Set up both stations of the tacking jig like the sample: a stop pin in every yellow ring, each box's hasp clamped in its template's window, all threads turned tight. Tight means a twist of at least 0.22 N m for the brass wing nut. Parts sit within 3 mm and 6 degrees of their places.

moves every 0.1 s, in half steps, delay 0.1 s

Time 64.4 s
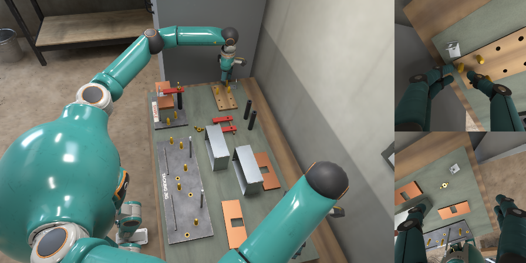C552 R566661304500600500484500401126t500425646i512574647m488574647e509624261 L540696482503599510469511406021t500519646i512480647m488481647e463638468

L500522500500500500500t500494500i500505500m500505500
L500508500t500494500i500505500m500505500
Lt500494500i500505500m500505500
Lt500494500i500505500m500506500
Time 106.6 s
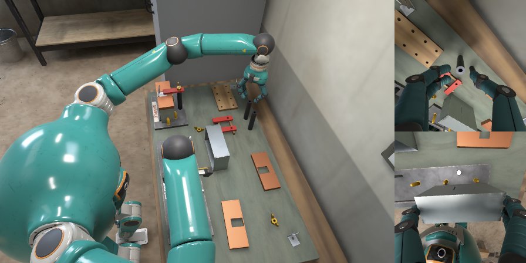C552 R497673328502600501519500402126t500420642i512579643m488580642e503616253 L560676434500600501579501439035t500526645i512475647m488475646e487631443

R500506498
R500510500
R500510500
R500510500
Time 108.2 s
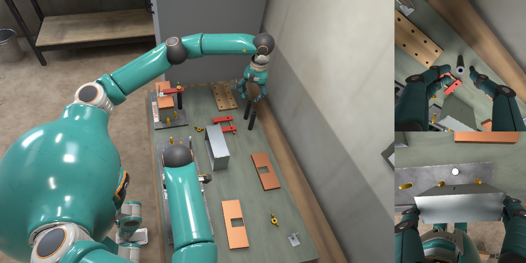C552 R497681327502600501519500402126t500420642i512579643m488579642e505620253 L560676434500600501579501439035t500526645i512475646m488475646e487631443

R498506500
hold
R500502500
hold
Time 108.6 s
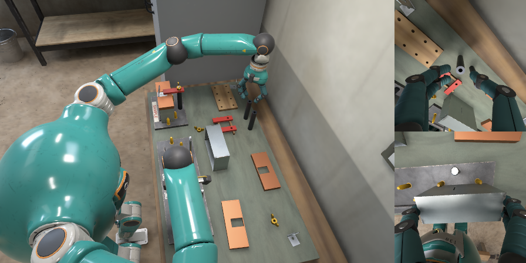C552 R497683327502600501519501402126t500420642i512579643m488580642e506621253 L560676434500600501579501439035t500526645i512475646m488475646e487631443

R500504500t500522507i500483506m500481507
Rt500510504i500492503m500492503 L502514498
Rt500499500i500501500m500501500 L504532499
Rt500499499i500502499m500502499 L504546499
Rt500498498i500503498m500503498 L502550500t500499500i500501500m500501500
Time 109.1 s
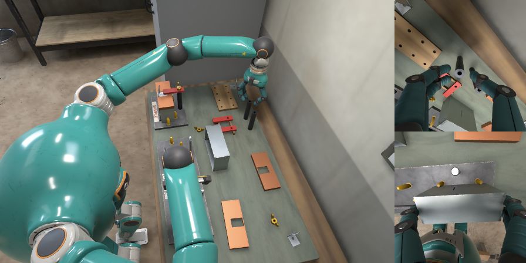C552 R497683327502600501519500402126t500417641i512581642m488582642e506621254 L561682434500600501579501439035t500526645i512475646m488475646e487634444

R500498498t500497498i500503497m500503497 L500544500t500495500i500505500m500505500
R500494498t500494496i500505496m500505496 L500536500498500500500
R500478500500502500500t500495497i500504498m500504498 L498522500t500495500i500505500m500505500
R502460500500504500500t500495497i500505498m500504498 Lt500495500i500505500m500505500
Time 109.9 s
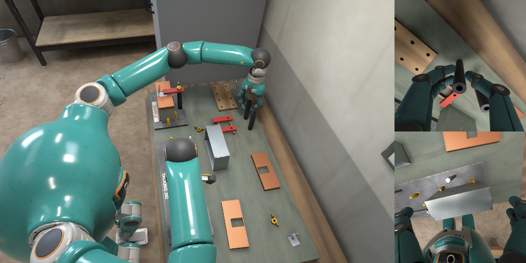C552 R500673326502600500495501400126t500407634i512591635m488591635e503617252 L561690434500600500579500439016t500517645i512484647m488485646e487637446

R540480491500588502500e489484494 Lt500501500i500505500m500505500
R540482491500588500500e490484498 Lt500497499i500503499m500502499
R540486491500588500500e492486501 Lt500490496i500506497m500506497
R540488491500588502500e492488499 Lt500483493i500509496m500509496
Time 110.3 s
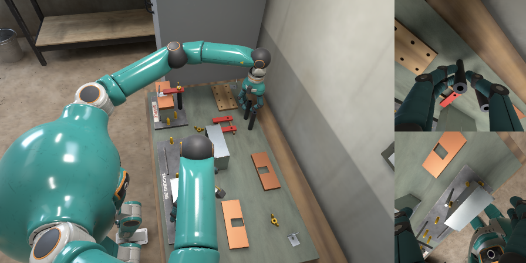C552 R509669325502600500435501424126t500407633i512591635m488592635e501613251 L561690434500600500579500439012t500517646i512487647m488487647e487637446

R540490491500588502500 Lt500484493i500510496m500511496
R540490491500588500500 Li500511496m500512496
R540494491500588500500 L500484500m500512495
R540496491500588500500 L500464500
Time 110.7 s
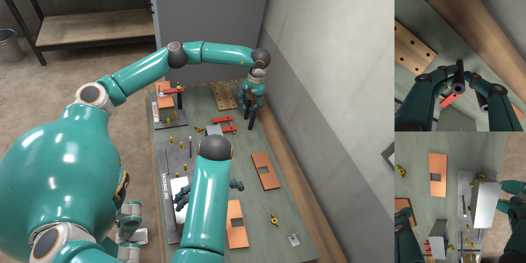C552 R518667322500600499401500489126t500406633i512591635m488592635e499610251 L561689434499600500579500439008t500513645i512488646m488488646e487637446

R540498491500588500500e495488505 L500448498500502500500
R540502491500588500500 L495442495
R538508490500588500500 L479442480500510500500
R538512490500588500500 L458444462502520500500
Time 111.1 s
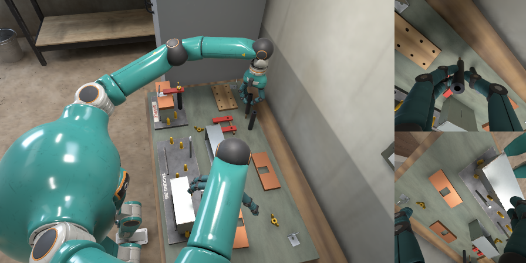C552 R526667320499600500411499545126t500406633i512591635m488592635e499609252 L560679433499600500578500438008t500513645i512488646m488488646e487633444

R538522490500588500500 L440446447502528500500
R538532490500588498500 L430450437500532500500
R536558490500582498500e509508508 L424456432500536500500e467472527
R534586494500572500500 L423460430500536500500e470472519
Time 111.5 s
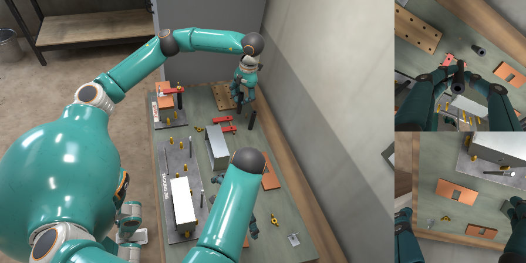C552 R534673318500600500457500590126t500406633i512591635m488592635e500610253 L547668421500600501563501422008t500513645i512488646m488488646e481627450

R523598494500550500500 L423464430500536500500e478476512
R513596496500528500500 L421466428500536502500
R504572499500512498500 L421464428500538502500
R500546500 L421466428500538500500
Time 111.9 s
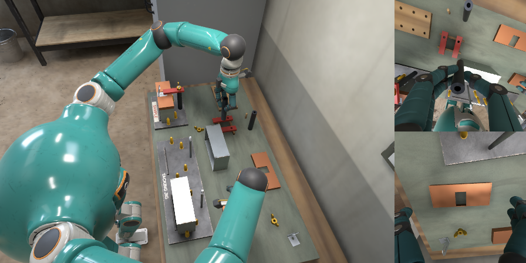C552 R539693318499600500489500599126t500406633i512591635m488592635e504615255 L530661406500600501540501408008t500513645i512488646m488488646e476622453

R498522500 L419470427500536500500
L419472427500536502500
R500500500 L425476430500536502500e503474480
L430480435500534502500
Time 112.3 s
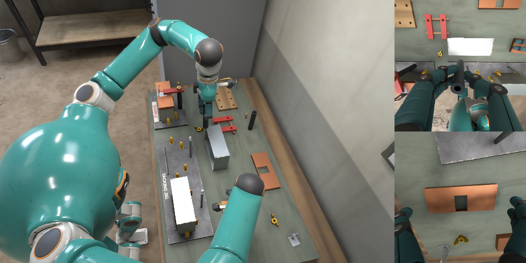C552 R539697317500600500489500599126t500406633i512591635m488592635e505618255 L513654390501600501513501401008t500513645i512488646m488488646e475618451

L444490448500528502500
L463498465500518500500
L481502482500510500500
hold
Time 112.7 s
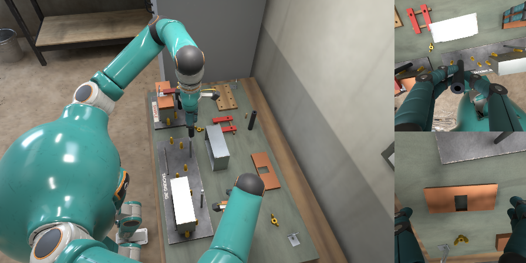C552 R539697317500600500489500599126t500406633i512591635m488592635e505618255 L503653380501600502495502400008t500513645i512488646m488488646e476614447

L498500498498500502500
hold
hold
L502500500502500502500
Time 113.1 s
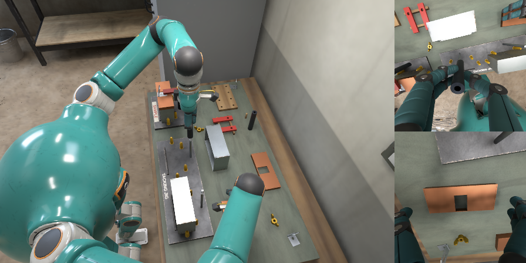C552 R539697318500600500489500599126t500406633i512591635m488592635e505618255 L502653380500600501495501400008t500513645i512488646m488488646e477614447

L502504500506500503500
L502506500506500503500
L500508500
L500510500
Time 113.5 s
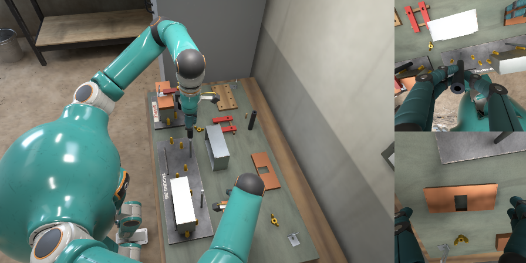C552 R539697317500600500489500599126t500406633i512591635m488592635e505618255 L502654380498600504495504400008t500513645i512488646m488488646e478615446

L500510500
L500508500
L500508500
L500510500
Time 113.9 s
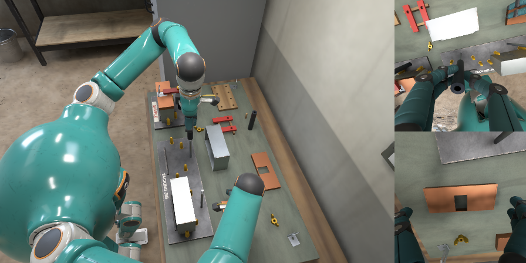C552 R539697317500600500489500599126t500406633i512591635m488592635e505618255 L502656380498600504495504400008t500513645i512488646m488488646e478616446

L500510500
L500506500
hold
L498500500
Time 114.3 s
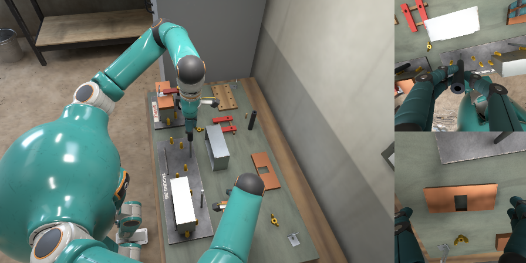C552 R539697318500600500489500599126t500406633i512591635m488592635e505618255 L502658380498600504495504400008t500513645i512488646m488488646e478616447

hold
hold
L500514500
L500538500
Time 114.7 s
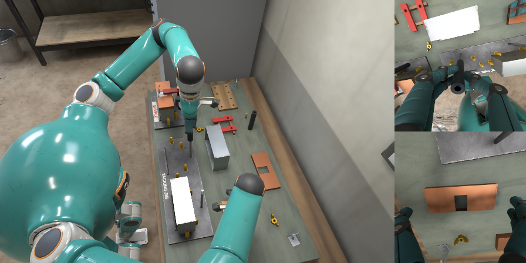C552 R539697317500600500489500599126t500406633i512591635m488592635e505618255 L502659380498600504494504400008t500513645i512488646m488488646e478617447

L500554500
L500558500
L500558500e503518507
L500558500
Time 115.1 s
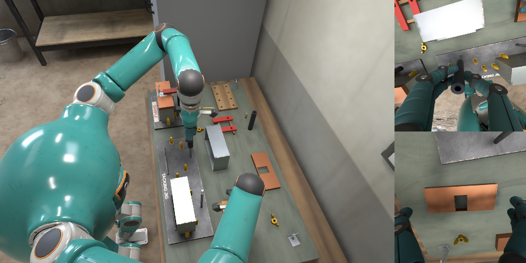C552 R539697318500600500489500599126t500406633i512591635m488592635e505618255 L502672380498600504494504400008t500513645i512488646m488488646e480622449

L500558500
L500558498
L500550498
L498540500
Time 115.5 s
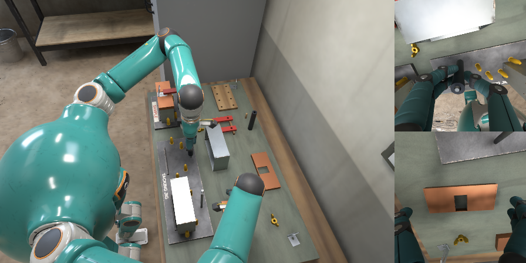C552 R539697318500600500489500599126t500406633i512591635m488592635e505618255 L502683380498600504494504400008t500513645i512488646m488488646e481626449

L498522500
hold
L500500498
hold
R500502500 L500500500t500488495i500510496
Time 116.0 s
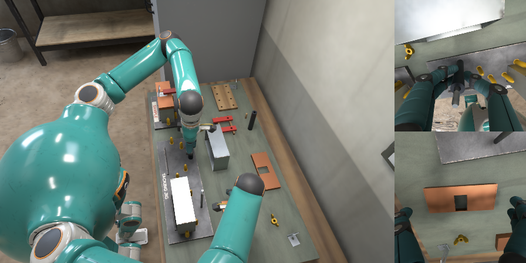C552 R539697318500600500489500599126t500406633i512591635m488592635e505618255 L502687380498600504494504400008t500513645i512488646m488488646e482629450

R498514500 Lt500495498i500504498m500505498
R494530499t500502501i500499501m500499500 L500502500t500501500i500499500m500499500
R494538501500498502500t500505504i500495504m500496503 Lt500502500i500498500m500498500
R496534501m500494504 L500500500t500503500i500497500m500497500
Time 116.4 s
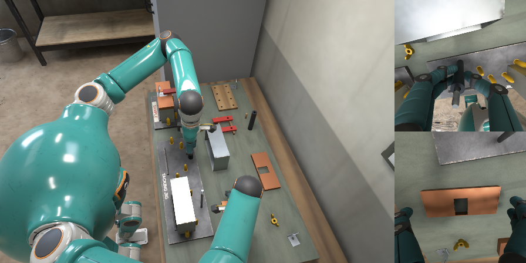C552 R538702317500600500488500599126t500408634i512590636m488591636e506620255 L502688380499600504494504400012t500515645i512487646m488486646e482629450

R500522500500500500500t500504503 L500496500t500504500i500496500m500497500
Rt500505503i500496503m500495503 L498492500t500506500i500493500m500493500
Rt500505503i500496503m500496503 L498478500m500495500
Ri500496503 L500462500
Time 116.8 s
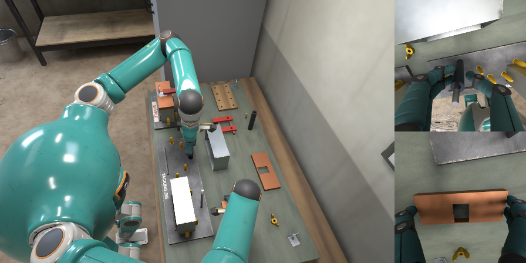C552 R538705318500600500488500599126t500413638i512586639m488585639e507621255 L502686380498600504494504400021t500520645i512482646m488481646e482629450

Rt500502502i500495503m500496503 L500450500
Rt500502502i500499500m500495503 L500442500t500502500i500497500m500497500
Rt500504502i500495502 L502440502t500505501i500495500m500495500e491468492
Rt500515506i500487505m500489504 L504440503500498500500
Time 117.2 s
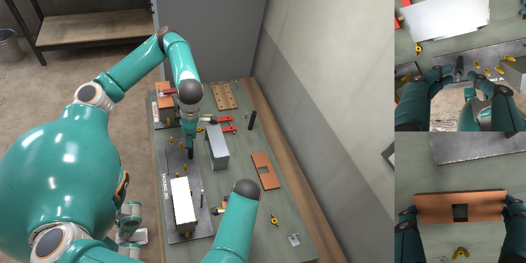C552 R538705318500600500488500599126t500415640i512583641m488583641e506621255 L502673380499600504494504400029t500524645i512477646m488477647e480623449

Rt500525509i500479508m500481507 L520452512500488500500
Rt500526509i500479508m500479507 L542468526500476500500
R500486500t500527509i500478508 L566484542498462500500
R500462500 L586496555498452500500
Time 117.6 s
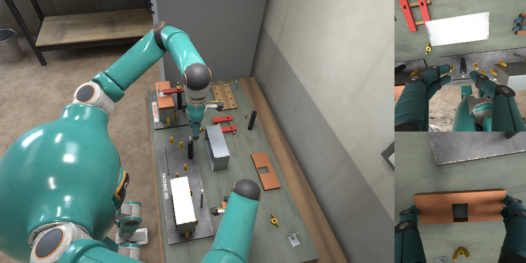C552 R538704317499600500488500599126t500417641i512581642m488581642e506621255 L511666385498600503512503401035t500526646i512474646m488475647e478621450

R500430502500498500500 L595504561498446500500
R497404504500494500500m500479507e478458496 L597508561500444498500e504506499
R493392503500486500500e476454496 L595512561500444498500e510504491
R489386502500476500500e476458496 L597514561498444498500
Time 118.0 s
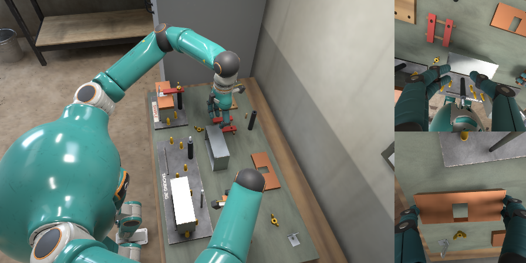C552 R537689318500600500485500599126t500418641i512581642m488581642e504616254 L529667397498600501546502411035t500526646i512474646m488475647e479623450

R481394505500456500500e478466496 L597520559498446498500
R472406507500434500500e482474497 L597522559500446498500
R466424508500422500500e487482496 L595524559500446498500
R464446510500420500500e490488496 L590526554501450496500
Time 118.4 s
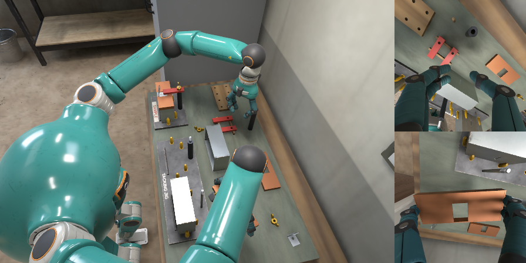C552 R533667319500600500449500586126t500418641i512581642m488581642e499608253 L550670411498600500578501437035t500526646i512474646m488475647e484625445

R462466510500418500500e495496495 L574530543501460496500
R462476510500416500500e497500493 L551528531500472498500
R462484510500416502500e500502498 L528520517502484498500
R464490510500418502500e500502498 L511508504502494498500
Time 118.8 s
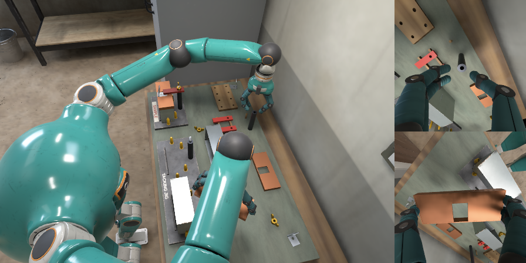C552 R524660321500600500408500540126t500418641i512581642m488581642e497607252 L563676420499600499592500460035t500526646i512474646m488475647e491629437

R462494510500416500500
R462496508500416500500
R464500508500418500500
R464504510502418500500
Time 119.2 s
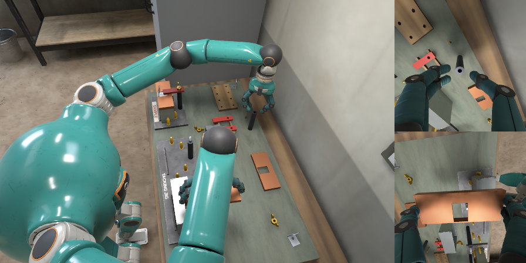C552 R515660323500600499404499470126t500418641i512581642m488581642e498609252 L564676420500600500592500461035t500526646i512474646m488475647e491630436

R462508510502418500500e504508499
R462510508500416500500e504506501
R462512508500418500500e508510503
R462518510500418500500e511516504
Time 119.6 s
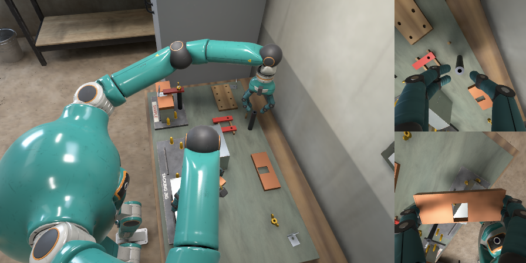C552 R507662325500600499440499420126t500418641i512581642m488581642e500611252 L564676420500600500592500461035t500526646i512474646m488475647e491630436

R462524510500416500500e513518506
R464530510500416500500e515520509
R466538508502424500500e515524507
R468546507502434500500e515526505
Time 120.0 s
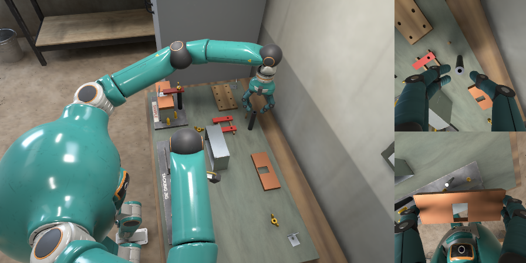C552 R500669327501600499497499400126t500418641i512581642m488581642e503615253 L564676420500600500592500461035t500526646i512474646m488475647e491630436

R477544504500454500500e513522506
R489532502500476500500
R498518500
hold
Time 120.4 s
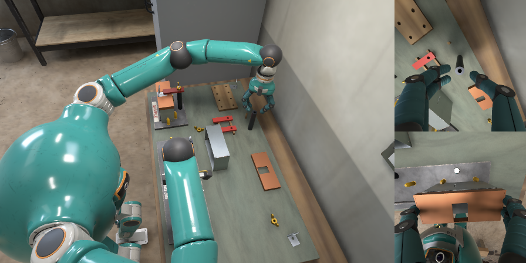C552 R497677327501600500520499402126t500418641i512581642m488581642e505619254 L564677420500600500592500461035t500526646i512474646m488475647e491630436

hold
R498498500500500500500
R500498500500500498500
R502500500499500496500
R502502500
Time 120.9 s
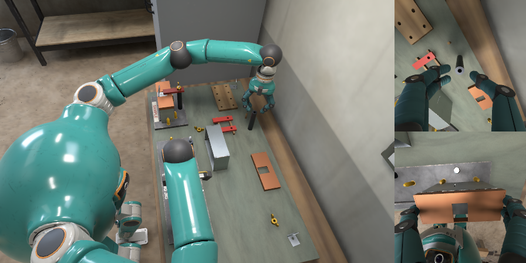C552 R497677327501600500520499402126t500418641i512581642m488581642e505619254 L564676420500600500592500461035t500526646i512474646m488475647e491630436

R500506500500500498500
R500510500
R500510500
R500510500
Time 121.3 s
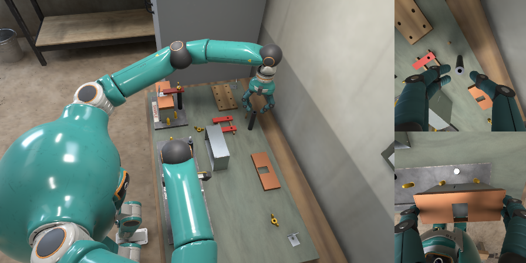C552 R497679327503600500520499402126t500418641i512581642m488581642e506620254 L564676420500600500592500461035t500526646i512474646m488475647e491630436

R500510500
R500508500
R498504500
hold
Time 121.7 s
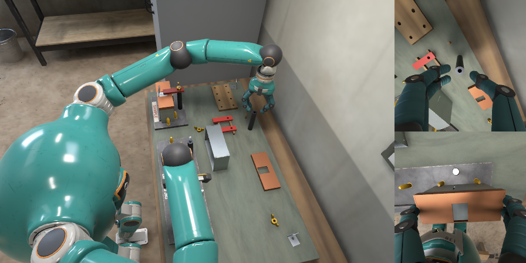C552 R497681327503600499519499402126t500417641i512581642m488581642e506621254 L564676420500600500592500461035t500526646i512474646m488475647e491630436

R500498500
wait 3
Rt500525508i500477508
hold
R500500500t500522508i500481507m500482507
Rt500509504i500492503m500493503 L500514500
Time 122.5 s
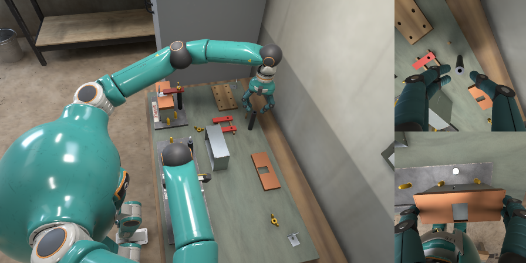C552 R497681327503600499520499402126t500417641i512581642m488581642e506621254 L564676420500600500592500461035t500526646i512474646m488475647e491630436

R500502500t500499500i500501500m500501500 L502534500
Rt500499499i500502499m500502499 L502546500
R500500500t500498499i500503498m500503498 L502550500t500497500i500502500m500502500
R498496500t500497498i500504497m500504497 L500542500t500494500i500505500m500505500
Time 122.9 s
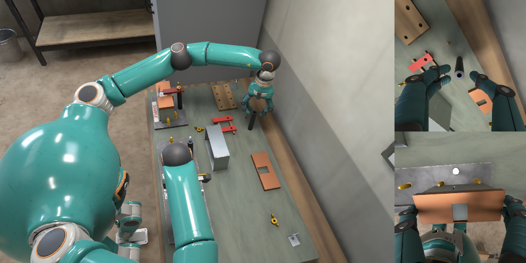C552 R497681327503600499520499402126t500415640i512583641m488583641e506621254 L564683420500600500592500461035t500526646i512474646m488475647e492633437

R500490500t500494495i500506495m500506495 L500534500
R502478500t500496496i500504497m500503497 L500518500t500494500i500505500m500505500
R506466499t500498498i500502499m500502499 L500508500t500494500i500505500m500505500
R527460495500508500500t500498498i500503498m500503498 Lt500494500i500505500m500505500
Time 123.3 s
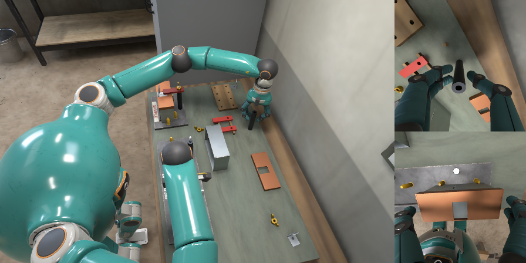C552 R497677327503600500520499402126t500410635i512588637m488588637e505619254 L564690420500600500592500461022t500519646i512480646m488480647e492636438

R555462489500516500500t500498499 L500500500t500494500i500505500m500505500
R584464482500524502500 Lt500494500i500505500m500505500
R603466479500530502500e495500491 Lt500499500i500505500m500502500
R616470477500532500500e498496500 Li500505500m500500499
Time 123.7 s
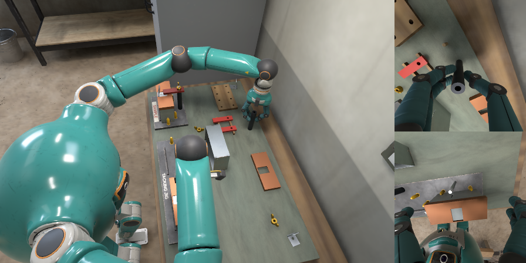C552 R511669324501600499506499400126t500408634i512591636m488591635e504619251 L564690420500600500592500461012t500514646i512485647m488485647e492636438

R617472478500532500500 Lt500493497i500503498m500505498
R617476478500534500500 Lt500486494i500506497m500509497
R617480478500534500500 Lt500485494i500507497m500510497
R619482478500534498500 L500500500t500488495m500508497
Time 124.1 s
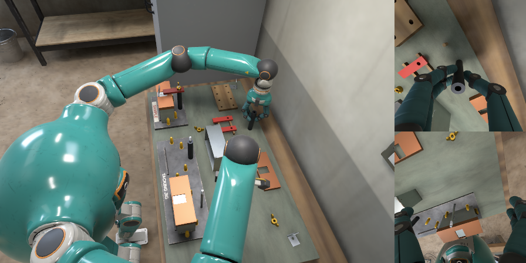C552 R533664320500600499484499401126t500408634i512591635m488591635e505619253 L564690420500600500592500461009t500513646i512487646m488486646e491636438

R617484478500534498500 L500498500t500488495i500508497m500509497
R616490477498532498500 L500482500
R613496479498530498500 L500460500i500509497
R590504483500526498500 L497440495t500487494i500510496m500511496
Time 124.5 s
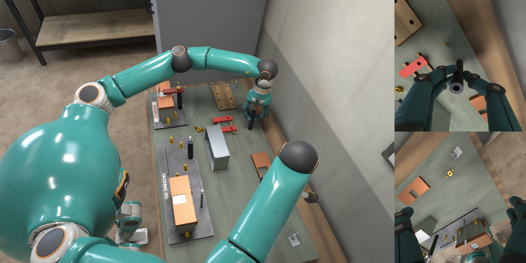C552 R558660315499600500460499408126t500408634i512591635m488591635e509621263 L564689420500600500592500461008t500512645i512486646m488486646e492635438

R559514488500518498500 L494432489500504500500t500486493i500511495m500512495
R531512495498510498500 L479432466500512500500t500485493i500512495m500513495
L464438439500520502500
R502500500 L451448419500524502500
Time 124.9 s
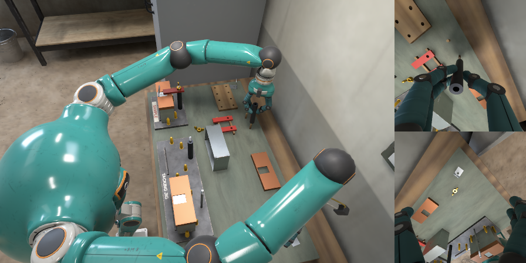C552 R572662312499600500447499415126t500408634i512591635m488591635e512623274 L562676416500600500591500458008t500511645i512487646m488486646e491629436

L445456407502528502500
L441462405502530502500
L442466403500532502500
L442470403500532502500
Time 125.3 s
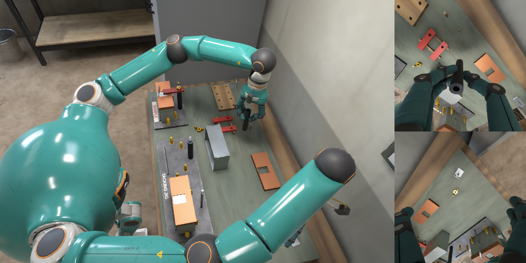C552 R573662312500600500447499415126t500408634i512591635m488591635e512623274 L550665394499600501578502438008t500511645i512487646m488486646e490623434

L440470400500532502500e505476468
L442472401500530502500e506476463
L442474399500530500500e510476453
L442478401500532502500e511480449
